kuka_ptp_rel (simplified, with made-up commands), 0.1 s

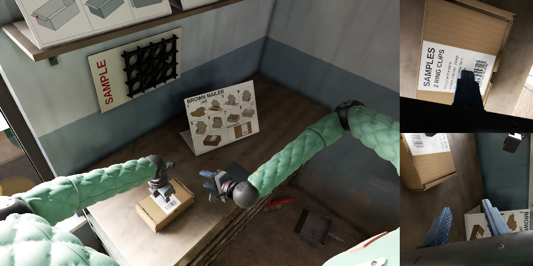R joints 62 43 -108 124 -15 -75 11, 654 -90 168, 87 13 -47, 47 8 88, 50. L joints 82 30 -118 96 90 -52 -16, 707 59 83, -12 -17 -98, -98 -15 15, 0. Torso joints 915. Base. Camera 199 342 1026, 55 -46 -69, -59 -81 7

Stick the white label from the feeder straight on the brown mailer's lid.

L: PTP_REL {A1 -0.05, A2 -0.48, A3 -0.56, A4 0.31, A5 -1.57, A6 -0.10, A7 1.75}
